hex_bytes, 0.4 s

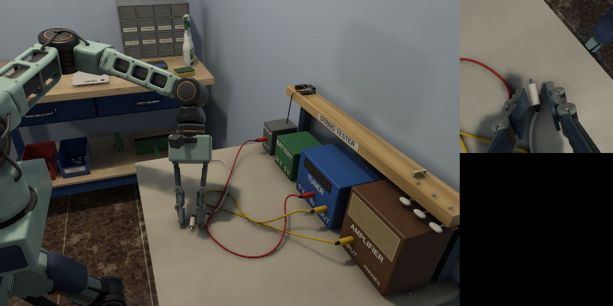R -87 545 605, 0 85 -53, -100 1 1, 28. Camera 1390, 0 53 85, 100 -1 0

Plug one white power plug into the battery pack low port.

7FD7FF806800800800FFF
